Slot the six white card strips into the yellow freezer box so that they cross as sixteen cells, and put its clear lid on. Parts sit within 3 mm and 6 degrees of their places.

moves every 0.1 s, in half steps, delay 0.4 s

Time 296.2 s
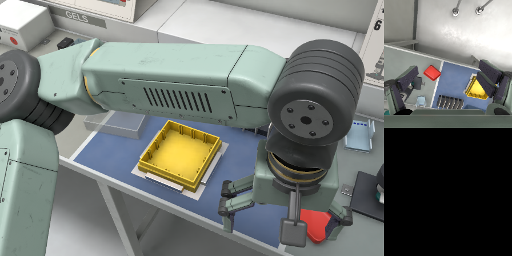C548 R527614309500600500402500518120e446579339

hold
B503497500
B510489500
B518479500
B524472500
B524472500
B520478500
B511488500
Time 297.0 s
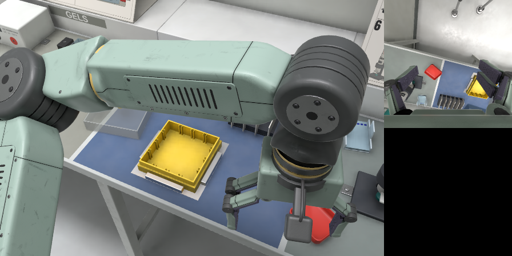C548 R530613311500600500402500518120e448579340

hold
hold
hold
hold
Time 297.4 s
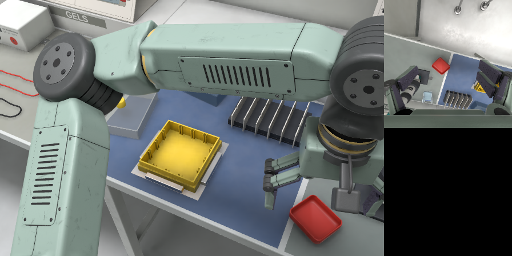C548 R543614319500600500402500518120e460579347

hold
hold
R500502513500502500460
R500508530500502500460
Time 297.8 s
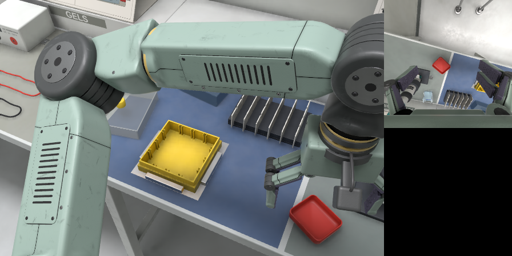C548 R543614318500600500402500518120e461579348

R499514557500504500460
R498520582500506500460
R496526603500508500460e470510502
R497528616500510500460e470502500
R496528620501510498460e482512504
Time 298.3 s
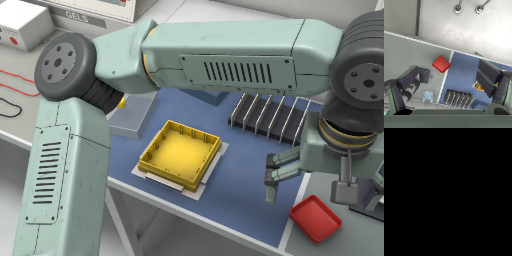C548 R543614321500600500402500519116e461580348

R497530622501510498460
R497530622503510500460
R498530624502510501460e509508502
R497528622502510501460e514496498
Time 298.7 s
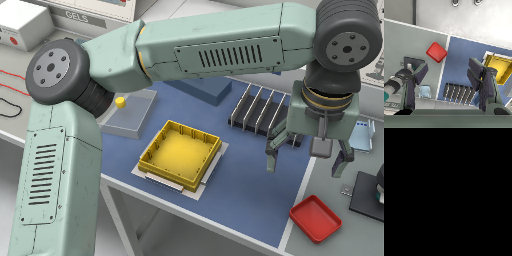C548 R542619342500600499403500525083e456583349

R496528623503510500468e523504503
R497532622504508498500e532518507
R500538618503508500500
R500542606503510500500
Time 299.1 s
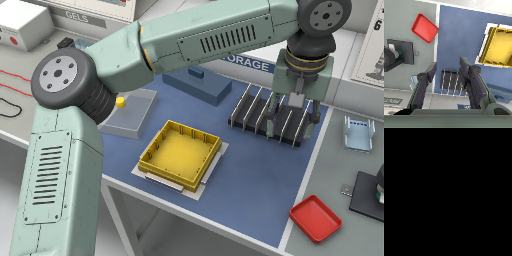C548 R542626368500600499405500532046e456587351

R500542586503510500500
R500536556
R501530528503504500500
R503516510
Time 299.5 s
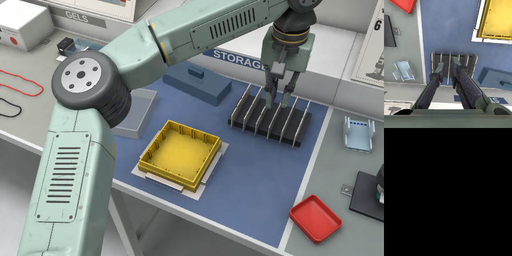C548 R541633393500600499408500538014e463590352

hold
hold
R500500500
hold
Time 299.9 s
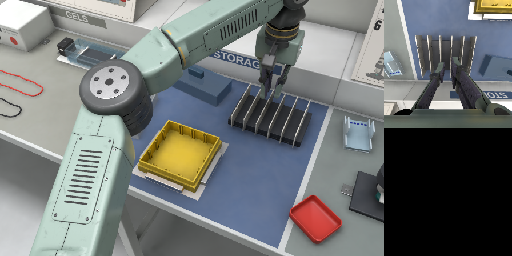C548 R540641406500600499410500543014e470595352

hold
hold
R494506501
R489516501
R487530500
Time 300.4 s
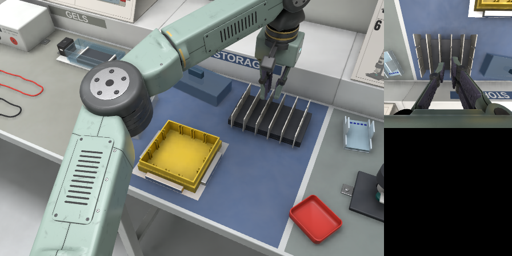C548 R541641407500600500410500543014e470595352

R491540498
R496542499
R499536502
R500528500
R500522500498500499500
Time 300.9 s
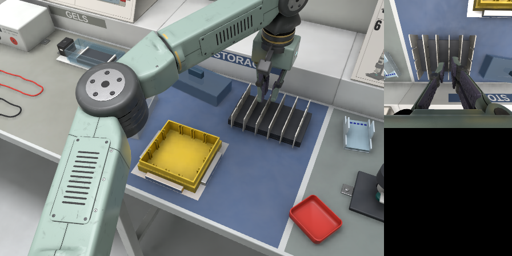C548 R539644407500600500410500543014e467597353

R500512500
hold
hold
hold
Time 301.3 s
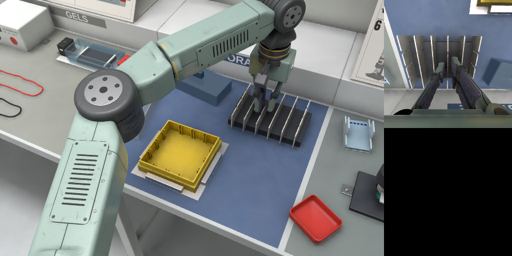C548 R538652407500600500410500543014e466601354

hold
R500500500500500500486
hold
hold
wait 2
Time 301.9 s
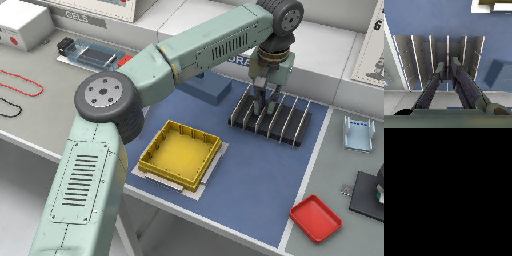C548 R538654407500600500410500543014e465601354

hold
hold
hold
R500494500
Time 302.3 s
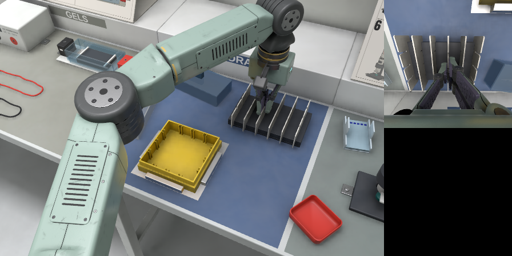C548 R538654407500600500410500543002e465601354

R500480500
R500460500
R500438500
R494432498500494500500
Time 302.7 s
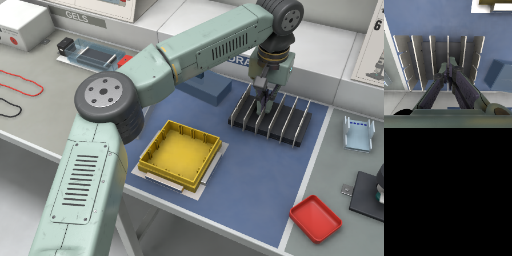C548 R538654407500600500410500543001e465601354

R485442493500482500500
R467460484500462500500
R448472475500442500500
R429484468500430500500
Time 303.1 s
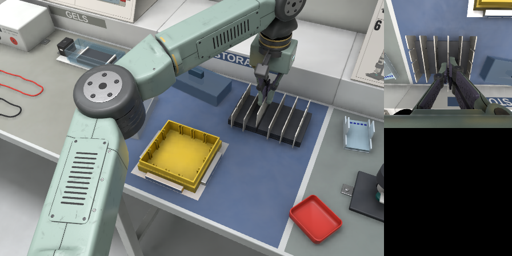C548 R538644407500600500410501543001e466598353

R420492463500428500500
R415498463497428500500
R416500461497426500500
R420502463497428500500
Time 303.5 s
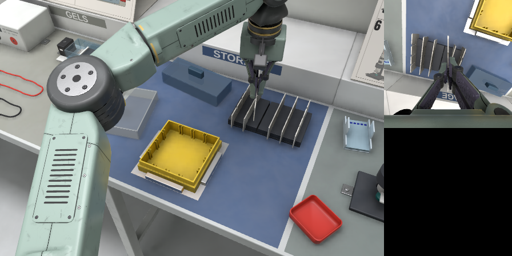C548 R530636403500600501401500512001e459592352

R415502460497428500500
R416506461498428499500
R424512464498426499500
R436522471499434502500
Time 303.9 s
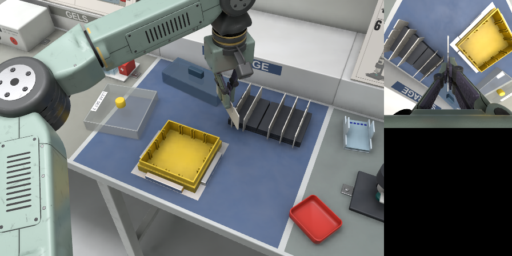C548 R513635395500600501408501460001e439589349

R456532481499452502500
R477536490498472499500
R491534495498488499500
R498526499
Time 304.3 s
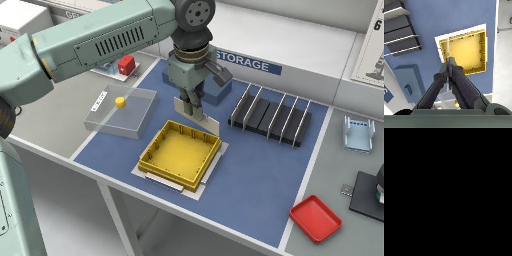C548 R496637387501600501441501419001e420587341

hold
hold
hold
hold
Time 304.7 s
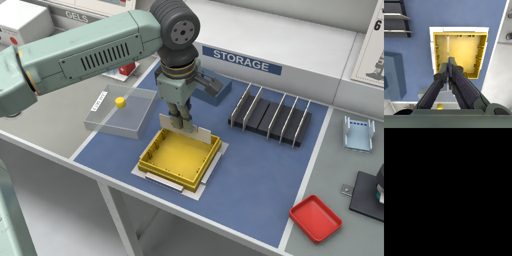C548 R491644385501600500457500410001e414589338

hold
R500502500
R500504500499500502500
R500506500
R502510501
R500512500
R500512500
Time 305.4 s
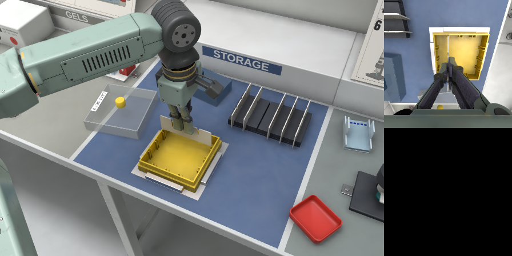C548 R492645385501600500456501410001e414589338

R500510500
R500514500
R500514500
R500512500
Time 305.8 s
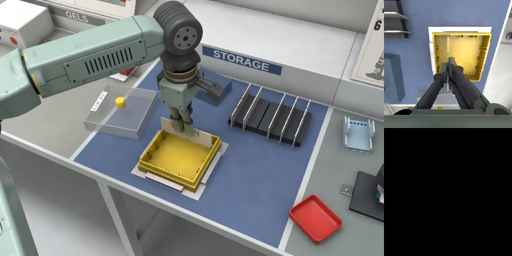C548 R492647385500600500456500410001e415590338

R500510500
R500512500
R500512500
R500512500
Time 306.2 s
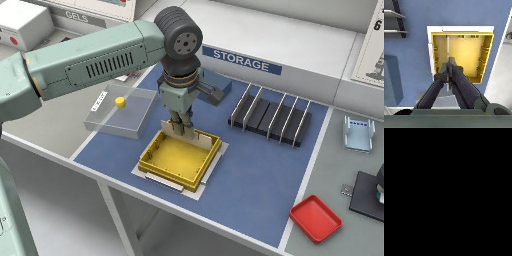C548 R492649385500600500456500410001e414591339

R500510500
R500510500
R500508500
hold
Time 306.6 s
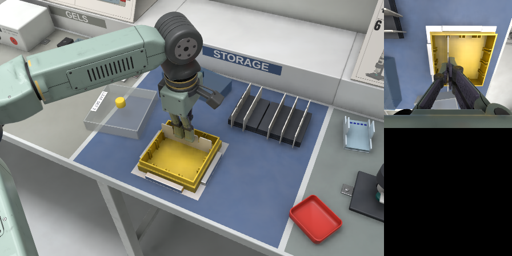C548 R492652385500600500456500410001e414593339

hold
R500502500502498501510
R500502500502498501508
R500500500500500500500
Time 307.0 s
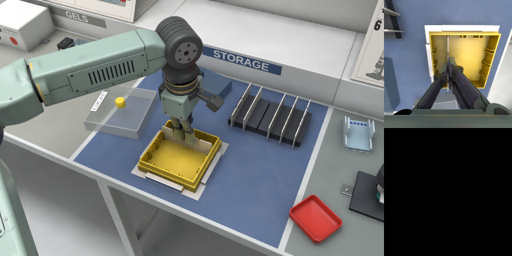C548 R492654385500600500456500410001e414593339

hold
hold
R500490500
R500474500
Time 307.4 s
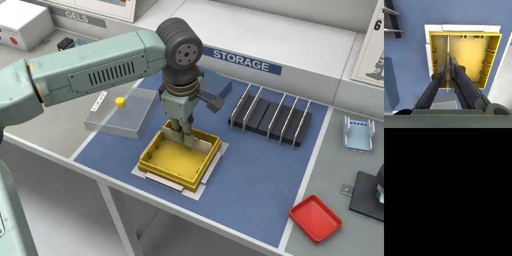C548 R492654385500600500457500410012e414593339

R503458502500502500500
R510450507500508500500
R523456520500532500500
R535470530500560500500
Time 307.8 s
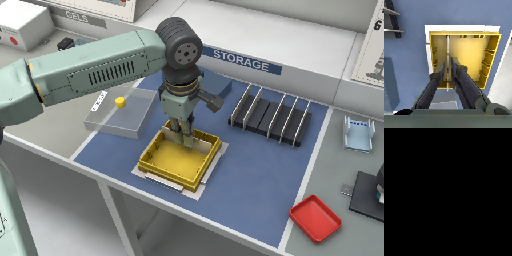C548 R492654385500600500457500410014e414593339

R548486539500572500500
R558492550500576500500
R561498552500576500500
R561500552502578501500
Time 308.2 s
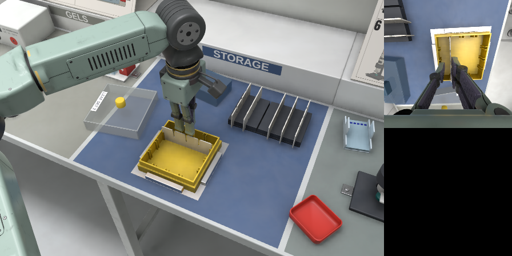C548 R494644387500600500448500415014e417590340

R559502551502576501500
R563502553501576498500
R563506553501574498500
R558508550503576500500
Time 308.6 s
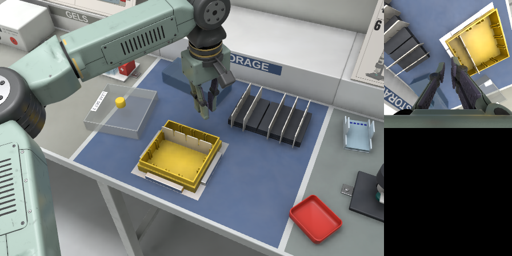C548 R505642397500600499411500454014e431592347

R543516536503564500500
R525524524503548500500
R509534512503526500500
R504540505
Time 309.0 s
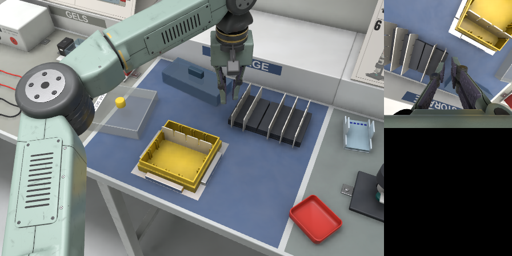C548 R518642408500600499400500508014e449595352

R500540500500502500500
R500532500
R500520500
hold
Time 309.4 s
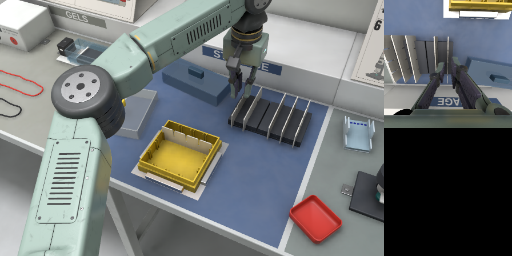C548 R525647413500600500410500543014e458598353

hold
hold
hold
R500500500500500500486
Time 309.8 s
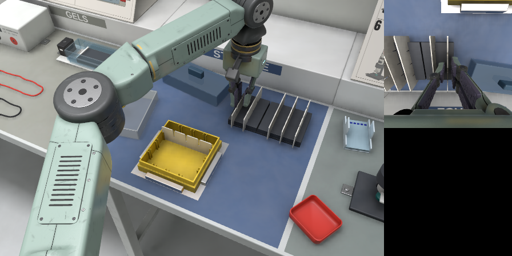C548 R525654413500600500410500544014e457601354

hold
hold
hold
hold
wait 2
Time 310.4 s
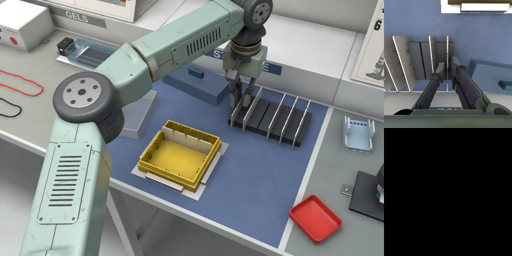C548 R525654413500600500410500543011e457602354

hold
R500494500
R500484500
R500464500
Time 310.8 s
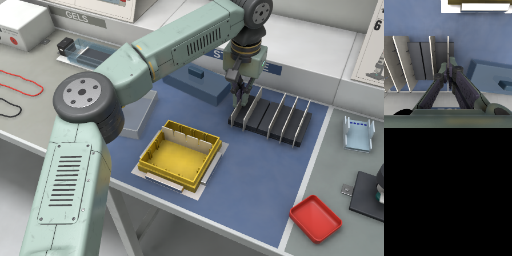C548 R525654413500600500410500543001e457602354

R500442500
R497432498502494501500
R490440490500484500500
R477454477500468500500
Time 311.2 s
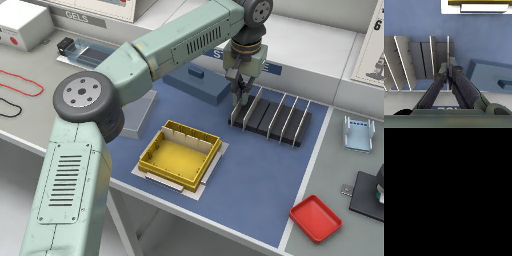C548 R525652413500600500410500543001e458600354

R462470464500446500500
R449484451500432500500
R440492441498430499500
R436496438498430499500
